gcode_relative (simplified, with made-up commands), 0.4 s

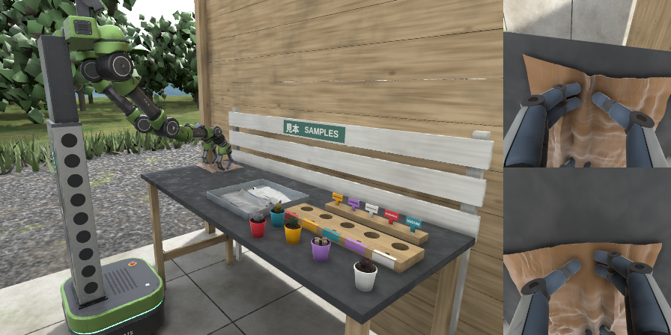R 714 -64 817, 0 0 -100, -100 0 0, 19, tips 0 -18 145, 12 18 146, -12 18 146. L 711 117 816, -1 0 -100, 100 2 -1, 16, tips 0 16 143, 12 -18 145, -12 -17 145. Base. Camera -306 -1740 1320, 57 78 -25, 81 -59 -1

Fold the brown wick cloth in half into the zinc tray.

T1 G91 G1 X-0.4 Y0.6 Z-0.2 A0.0 B0.0 C0.0 S2.6
T1 M100 (thumb) 0.0 14.4 -5.5
T1 M100 (index) 0.0 -10.9 -3.7
T1 M100 (middle) 0.0 -11.2 -3.6
T2 G91 G1 X-0.1 Y0.4 Z-2.6 A0.0 B0.0 C0.0 S0.0
T2 M100 (thumb) 0.0 -8.2 -1.2
T2 M100 (index) 0.0 8.3 -1.8
T2 M100 (middle) 0.0 7.8 -1.7
